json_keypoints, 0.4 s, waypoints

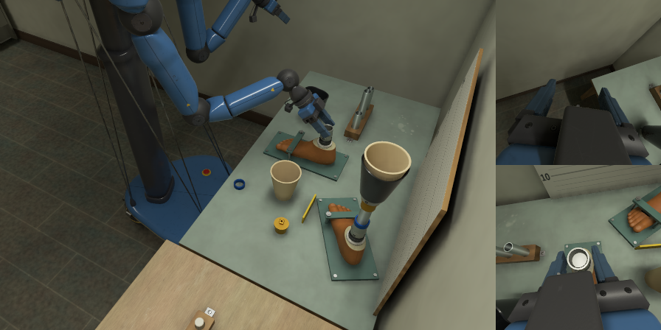R 622 -98 168, 69 -19 -70, -27 -96 0, 49. L 396 489 278, 54 47 -71, 66 -75 0, 83. Base. Camera 491 -1100 1044, -10 67 -74, 99 15 0
{"right": {"points": [539.3, -75.2, 251.3, 631.4, -64.7, 167.6, 613.0, -131.4, 167.6]}, "left": {"points": [331.8, 433.4, 362.5, 429.8, 450.6, 278.0, 362.3, 527.9, 277.7]}, "base": [0.0, 0.0, 0.000]}

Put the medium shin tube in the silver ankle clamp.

{"right": {"points": [497.3, -98.2, 292.8, 595.5, -67.1, 209.0, 564.1, -176.7, 209.0]}, "left": {"points": [396.1, 388.9, 332.6, 488.3, 400.8, 249.3, 455.2, 460.5, 249.2]}, "base": [0.1, -0.1, 0.000]}
